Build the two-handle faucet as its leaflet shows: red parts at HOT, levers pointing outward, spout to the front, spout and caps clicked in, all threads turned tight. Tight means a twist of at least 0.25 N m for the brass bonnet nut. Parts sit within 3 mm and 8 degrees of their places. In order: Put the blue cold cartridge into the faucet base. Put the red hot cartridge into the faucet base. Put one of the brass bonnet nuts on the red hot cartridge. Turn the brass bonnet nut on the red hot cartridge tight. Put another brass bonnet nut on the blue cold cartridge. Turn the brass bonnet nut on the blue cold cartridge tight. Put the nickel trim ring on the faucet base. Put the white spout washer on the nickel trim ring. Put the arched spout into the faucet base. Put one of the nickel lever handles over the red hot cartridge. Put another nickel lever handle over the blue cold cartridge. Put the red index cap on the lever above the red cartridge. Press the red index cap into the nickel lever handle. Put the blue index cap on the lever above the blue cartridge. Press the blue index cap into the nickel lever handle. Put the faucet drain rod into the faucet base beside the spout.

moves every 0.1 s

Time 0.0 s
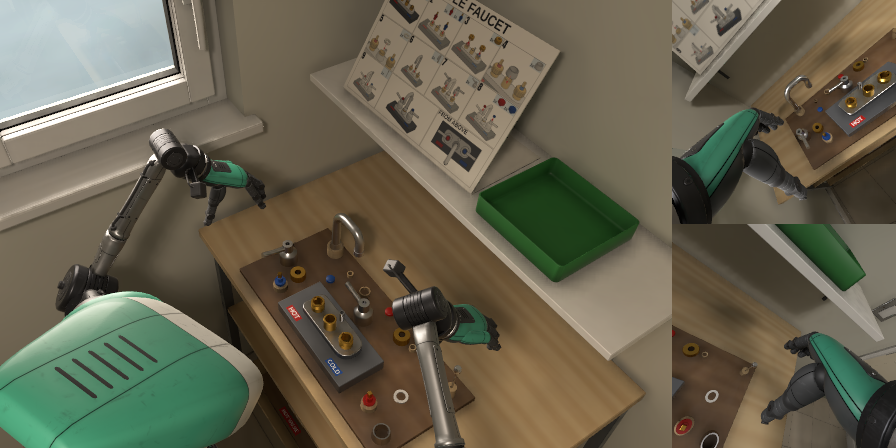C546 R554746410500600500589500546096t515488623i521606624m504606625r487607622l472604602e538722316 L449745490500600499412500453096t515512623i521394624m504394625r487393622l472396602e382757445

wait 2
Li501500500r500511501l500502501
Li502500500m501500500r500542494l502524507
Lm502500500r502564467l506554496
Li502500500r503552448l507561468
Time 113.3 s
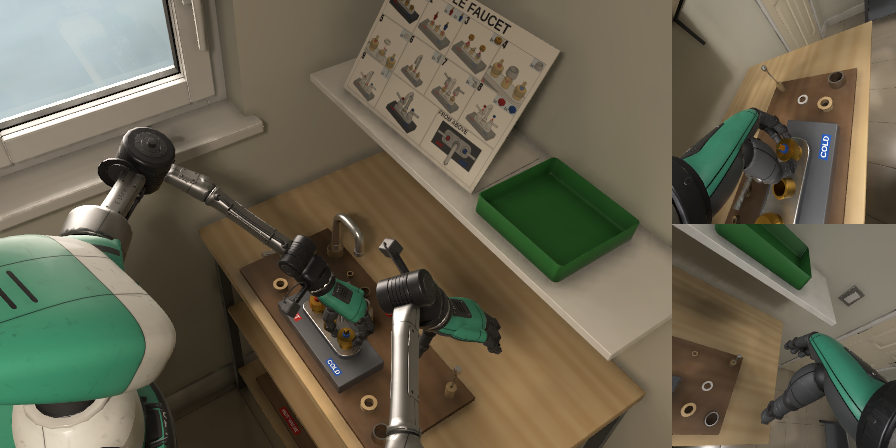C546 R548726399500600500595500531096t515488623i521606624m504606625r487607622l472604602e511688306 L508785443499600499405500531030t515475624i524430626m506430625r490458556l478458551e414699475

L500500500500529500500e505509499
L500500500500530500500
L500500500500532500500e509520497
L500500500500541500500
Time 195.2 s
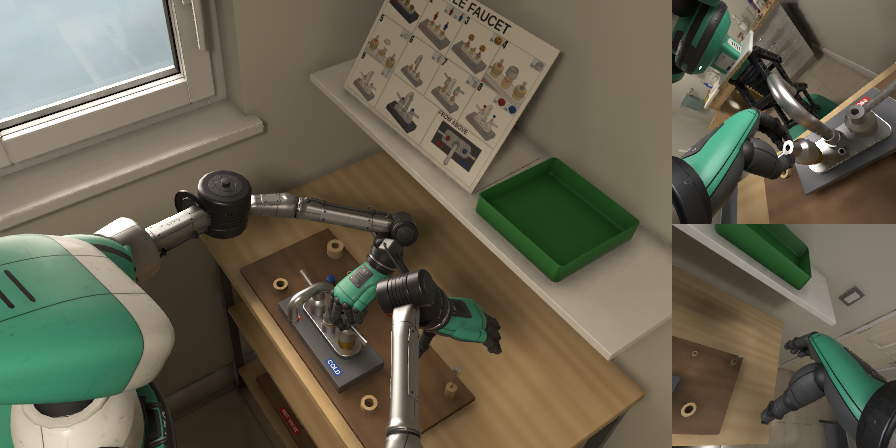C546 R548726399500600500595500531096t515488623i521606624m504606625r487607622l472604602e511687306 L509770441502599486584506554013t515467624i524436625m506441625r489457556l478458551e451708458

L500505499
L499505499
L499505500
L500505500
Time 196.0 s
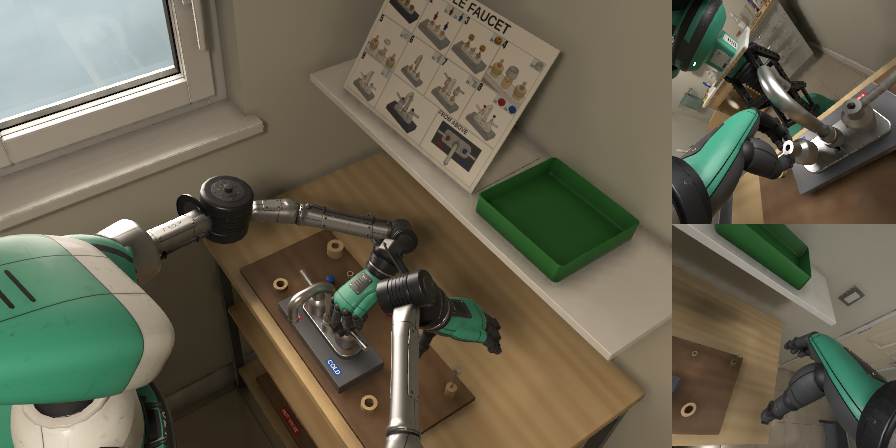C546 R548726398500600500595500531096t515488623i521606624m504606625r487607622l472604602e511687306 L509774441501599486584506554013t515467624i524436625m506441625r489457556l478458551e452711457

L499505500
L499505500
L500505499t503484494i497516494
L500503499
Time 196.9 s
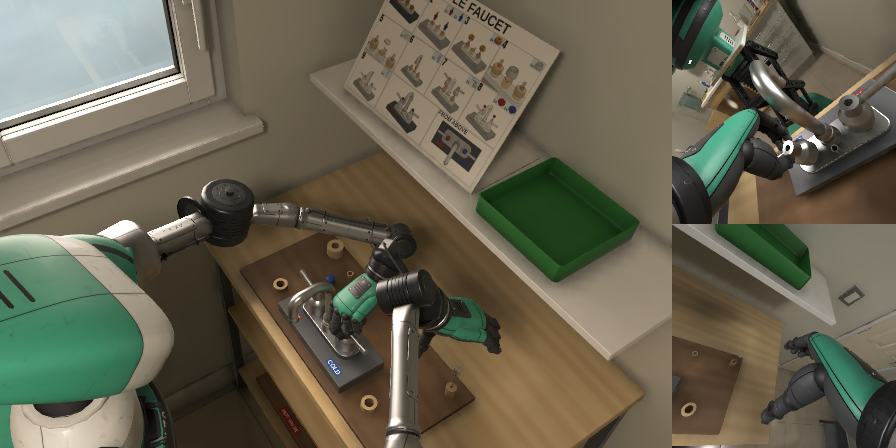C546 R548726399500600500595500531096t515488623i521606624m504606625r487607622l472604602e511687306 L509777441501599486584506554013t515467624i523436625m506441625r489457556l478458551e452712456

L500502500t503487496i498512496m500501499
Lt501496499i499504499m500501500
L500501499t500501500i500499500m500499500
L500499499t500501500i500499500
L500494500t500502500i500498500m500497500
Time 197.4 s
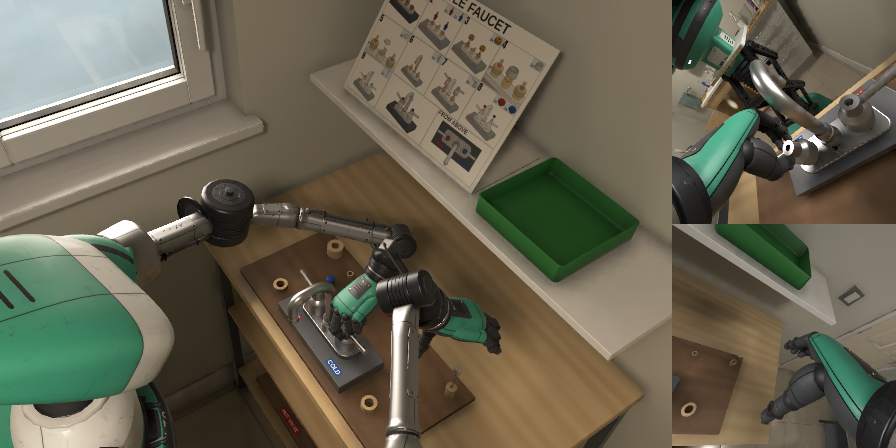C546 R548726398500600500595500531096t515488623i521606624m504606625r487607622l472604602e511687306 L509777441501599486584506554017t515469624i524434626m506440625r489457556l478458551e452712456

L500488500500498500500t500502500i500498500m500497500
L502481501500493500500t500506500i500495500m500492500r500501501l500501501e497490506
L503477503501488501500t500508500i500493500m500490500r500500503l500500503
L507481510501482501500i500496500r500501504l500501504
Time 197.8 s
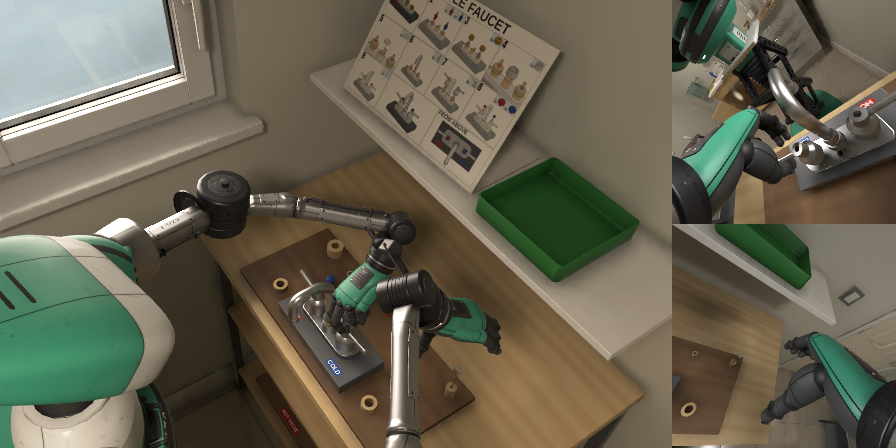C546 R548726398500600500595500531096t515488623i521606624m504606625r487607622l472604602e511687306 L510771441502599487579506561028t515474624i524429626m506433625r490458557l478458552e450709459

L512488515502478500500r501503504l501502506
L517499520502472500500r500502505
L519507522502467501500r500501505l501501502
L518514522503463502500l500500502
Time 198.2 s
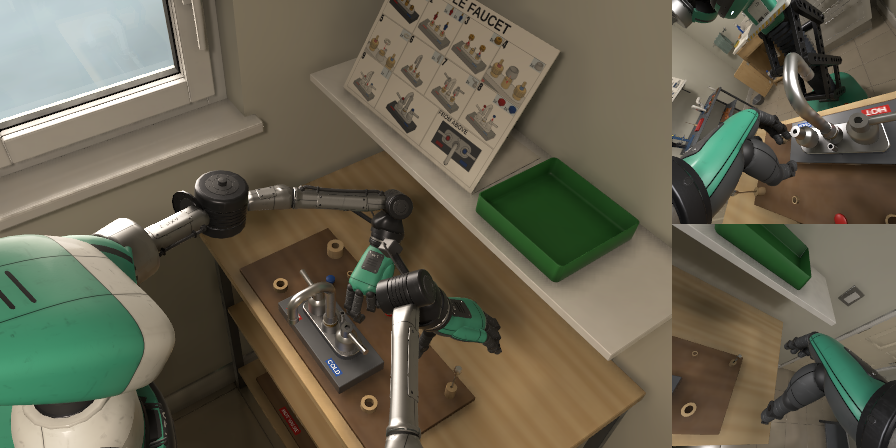C546 R548726398500600501595500531096t515488623i521606624m504606625r487607622l472604602e511687306 L517770450505600492544505590034t515478624i524428626m506429625r490460564l478460558e450709459

L518516521503462502500e495504503
L517518520503461502500r500500502
L517519520502460502500r500500501l501501501
L517521520502461502500
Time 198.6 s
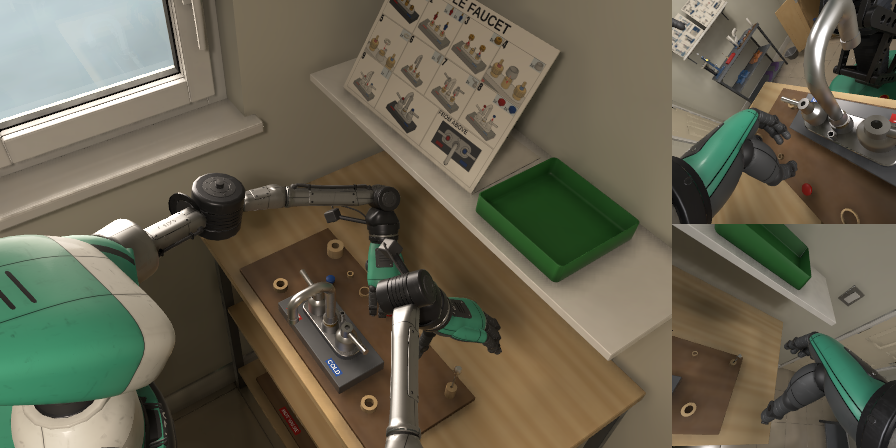C546 R548726398500600501595500531096t515488623i521606624m504606625r487607622l472604602e511687306 L524777459503600498489503599035t515478624i524428626m506429625r490460566l478461560e448712460

L517522520502462502500
L517523520501464502500
L516525519501466501500e497507501
L514524516501473501500
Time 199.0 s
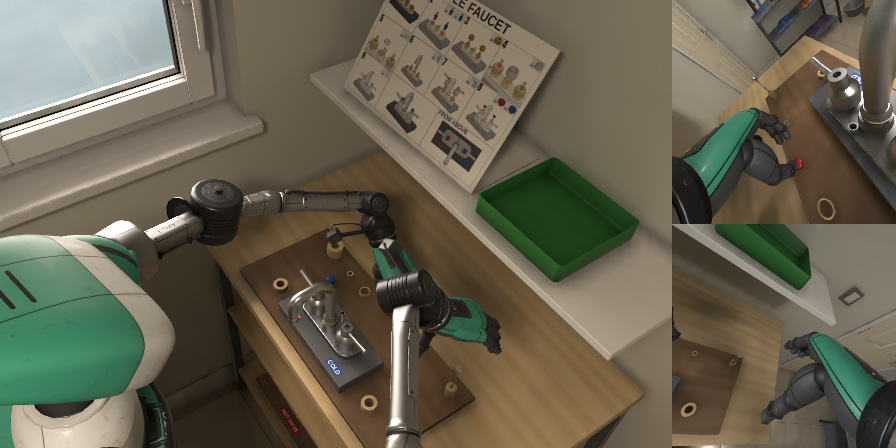C546 R548726398500600500595500531096t515488623i521606624m504606625r487607622l472604602e511687306 L531787467500600500443500582035t515478624i524428626m506429625r490460566l479461560e446716460

L510521513500480500500
L506517507500488500500
L502512503
L500507500501499500500
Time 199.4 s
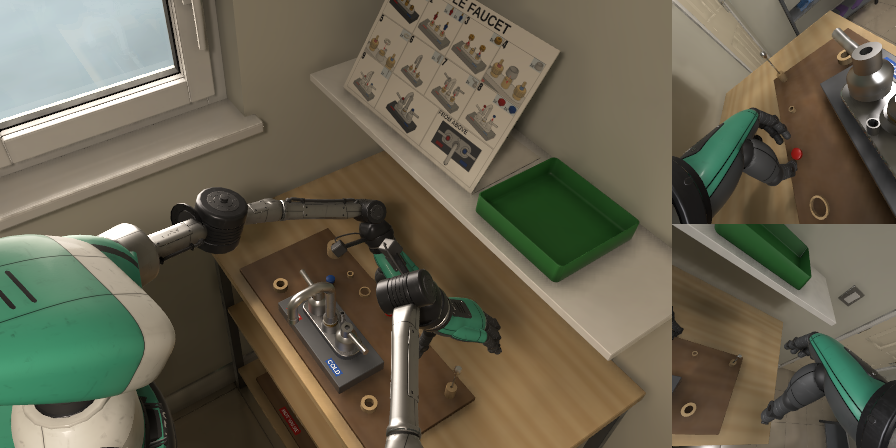C546 R548726398500600500595500531096t515488623i521606624m504606625r487607622l472604602e511687306 L533794469499600499432500573035t515478624i524428626m506429625r490460566l479461560e448719458

hold
L500500499
hold
hold
L500504500499500499500
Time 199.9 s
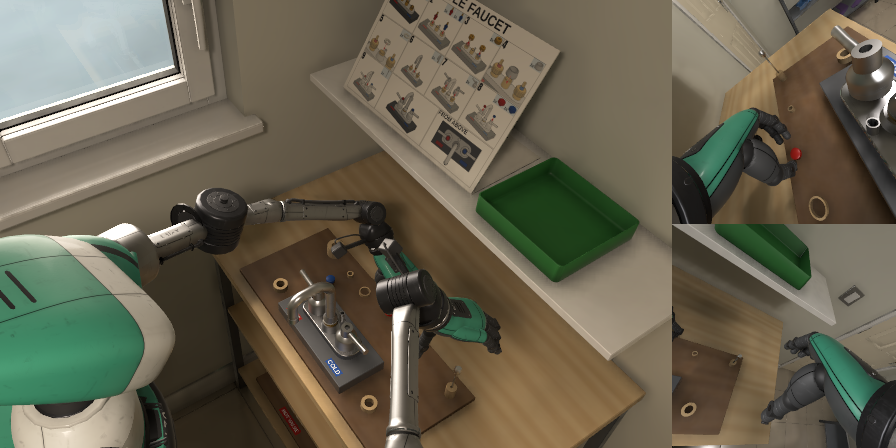C546 R548726398500600500595500531096t515488623i521606624m504606625r487607622l472604602e511687306 L533794469499600500432500573035t515478624i524428626m506429625r490460566l479461560e447719458

L500509500
L500514500
L500514500
L500512499
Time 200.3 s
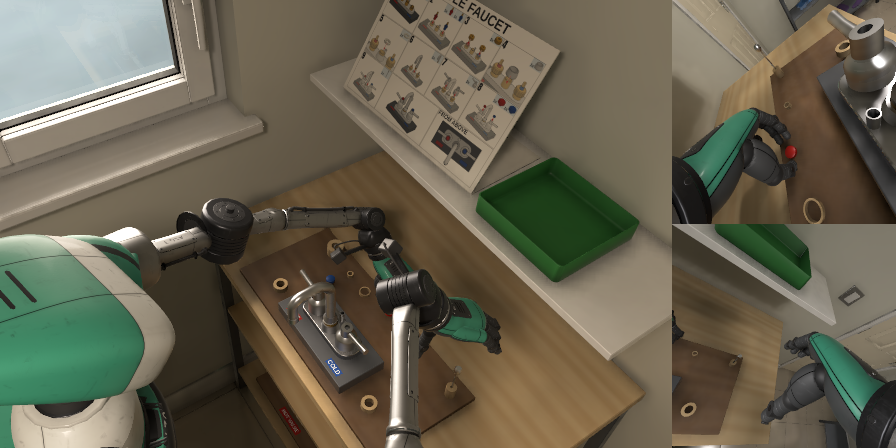C546 R548726398500600500595500531096t515488623i521606624m504606625r487607622l472604602e511687306 L533799469500600499432501573035t515478624i524428626m506429625r490460566l479461560e450722454

L499509500
hold
L500501500
hold
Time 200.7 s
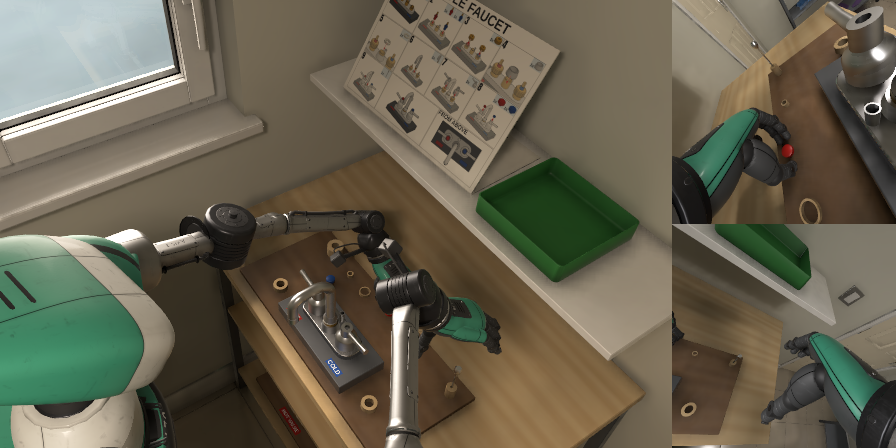C546 R548726398500600500595500531096t515488623i521606624m504606625r487607622l472604602e511687306 L533801469500600499432501573035t515478624i524428625m506429625r490460566l479461560e451723452

hold
Lt500498501i500503500m500502501
Lt500496501i500505500m500504501
Li500505500m500504500
Lt500494500i500505500m500506500
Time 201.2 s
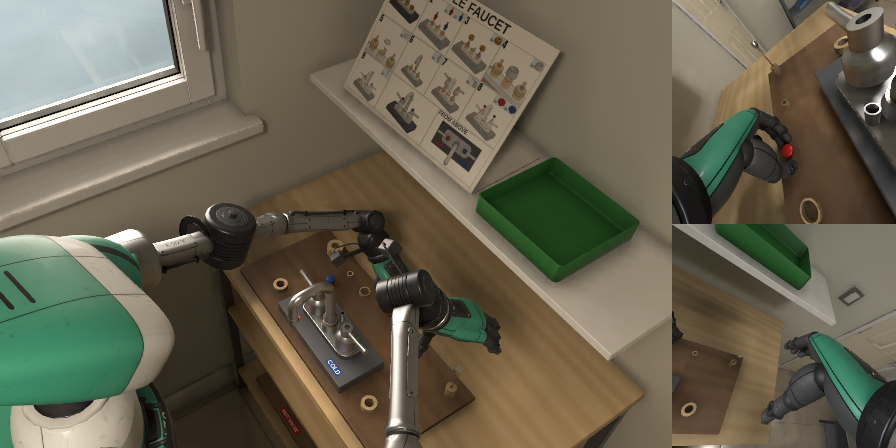C546 R548726398500600501595500531096t515488623i521606624m504606625r487607622l472604602e511687306 L533801469500600499432501573029t515477625i524433625m506432625r490460566l479461560e452723452

Lt500492499i500505500m500506500
Lt500492499i500505500m500505500
Lt500492499i500505500m500506500
Lt500494500i500505500m500506500
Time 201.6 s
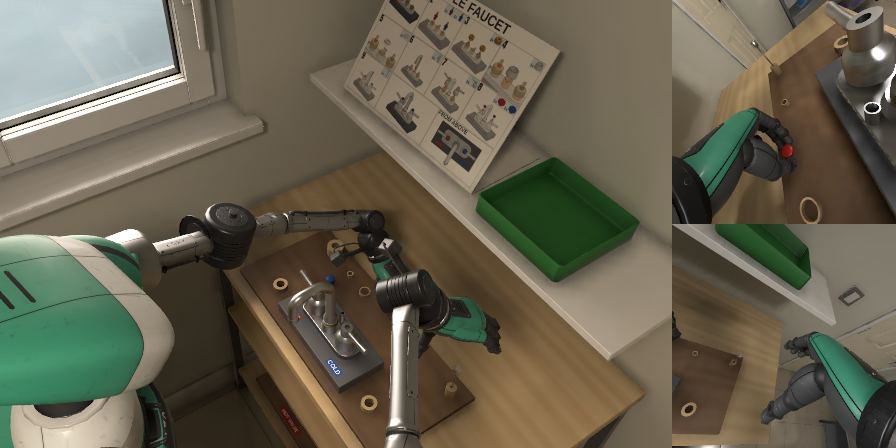C546 R548726398500600500595500531096t515488623i521606624m504606625r487607622l472604602e511687306 L533801470500600499432501573018t515472625i524439626m506440626r490460566l479461560e452723452

Lt500493500i500506500m500506500
Lt500495500i500506500m500506500
Lt500494498i500502499m500502499
Lt501489497i499502499m500503498r500500499l500500499
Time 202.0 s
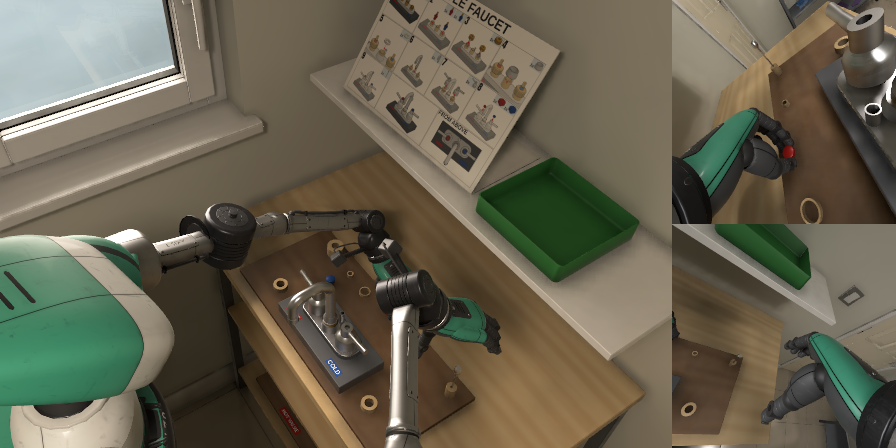C546 R548726398500600501595500531096t515488623i521606624m504606625r487607622l472604602e511687306 L533801469500600499432501573015t515473626i524442626m506443626r490460566l479461560e452723452

L500500500t501487496i499502498m500503497r500500497l501500497
L500494499t501487497i499504499m500504498
L499486499500498500500r500500497
L495475500500495500500t500490498m499505498r500500497l501500497
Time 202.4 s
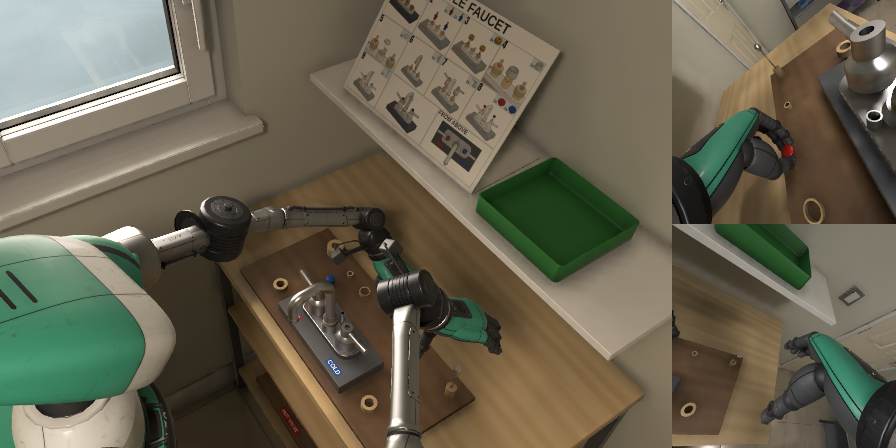C546 R549726398500600501595500531096t515488623i521606624m504606625r487607622l472604602e511687306 L533797469500600499430500572014t515470625i524441626m507442626r490460563l479461557e449722456

L490467500499491500500
L481463499499486500500i499506498r500500497e453472536
L472463497500482500500r500499497l500499498
L464466495499480500500
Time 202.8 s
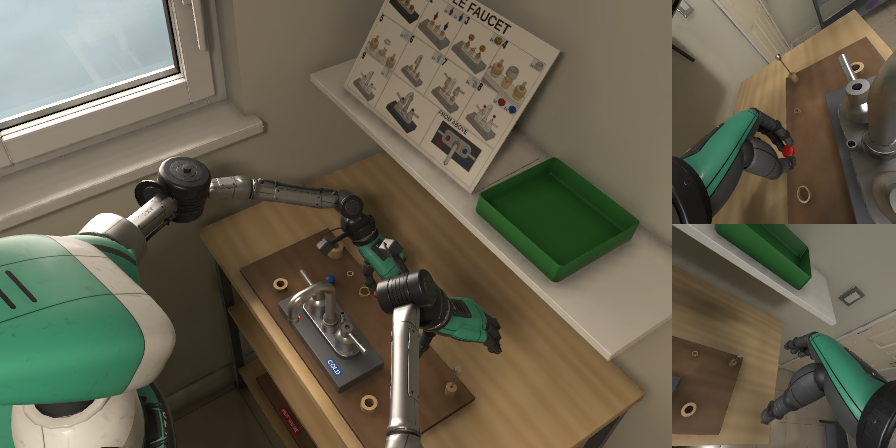C546 R548726399500600500595500531096t515488623i521606624m504606625r487607622l472604602e511687306 L526784469500600500419500558013t515470625i524441626m506442626r490460560l479461554e430711470

L460469493499479499500
L457473493499478500500r500499499l500499499
L456476492498479500500
L458480493498481500500
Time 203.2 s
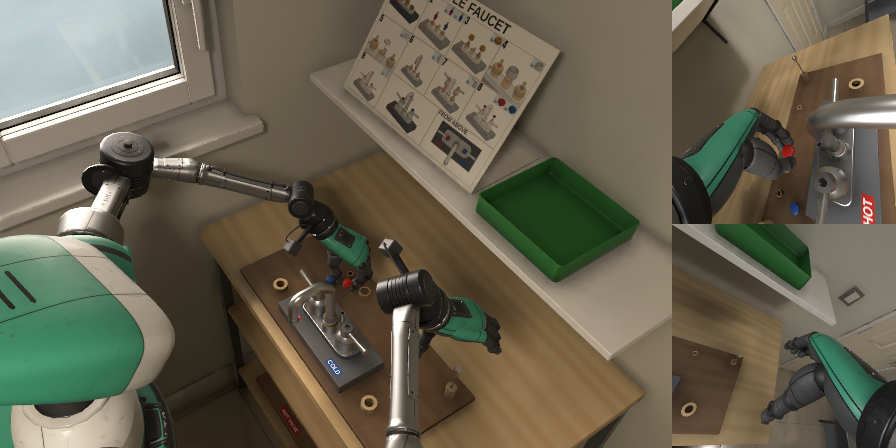C546 R548726398500600501595500531096t515488623i521606624m504606625r487607622l472604602e511687306 L506772467501600499404501527013t515470625i524441626m506442626r490459558l479459552e405702476

L460485494499484501500r499499499
L467492495499489501500
L474499496499493501500
L485505497499496501500
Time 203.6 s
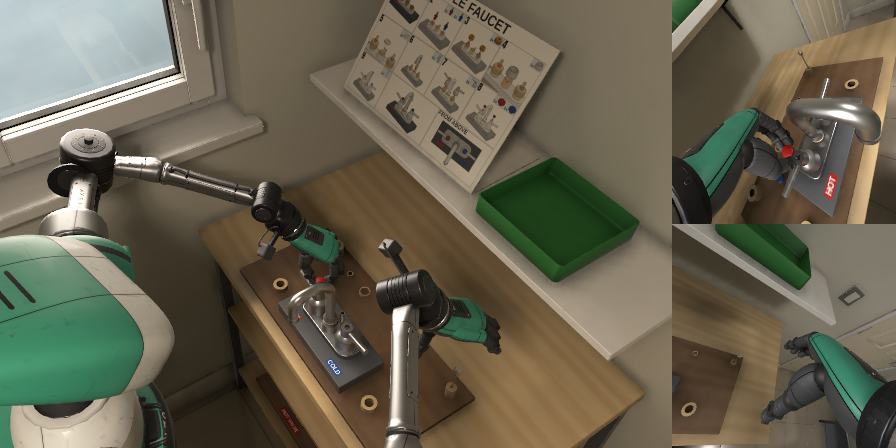C546 R548726398500600501595500531096t515488623i521606624m504606625r487607622l472604602e511687306 L493769465501600499401501513013t515470625i524441626m506442626r490458557l478459552e389699474

L494508499
hold
L500503500
hold
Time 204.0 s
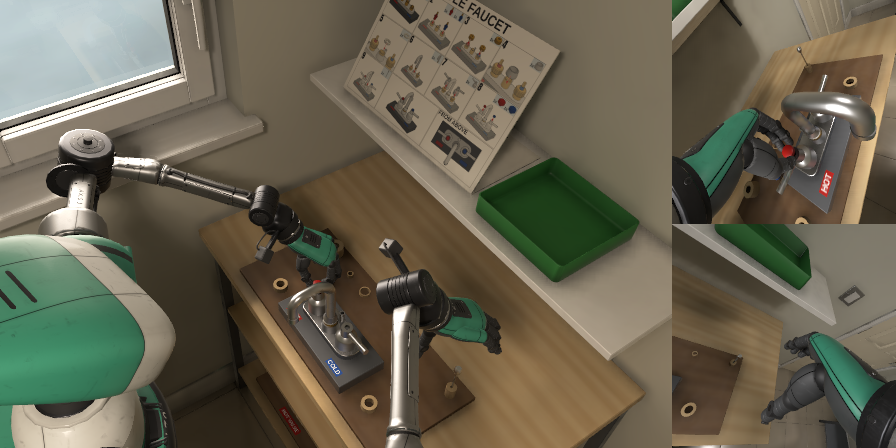C546 R548726399500600500595500531096t515488623i521606624m504606625r487607622l472604602e511687306 L493771465500600498401501512013t515470625i524441626m506442626r490458557l478459552e388699474

hold
hold
L500500500
L501502501499500500500
L502505502
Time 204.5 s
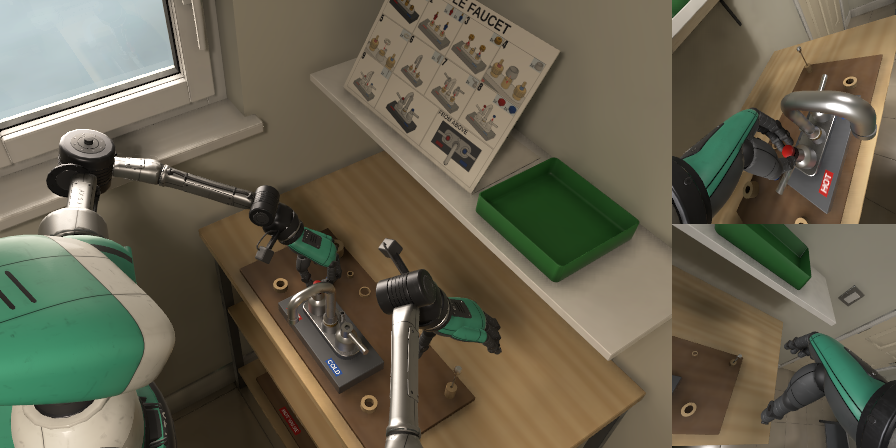C546 R548726398500600500595500531096t515488623i521606624m504606625r487607622l472604602e511687306 L493772465500600498401501512013t515470625i524441626m506442626r490458557l478459552e388700474

L501506501
L500505500
L499505500
L499505500
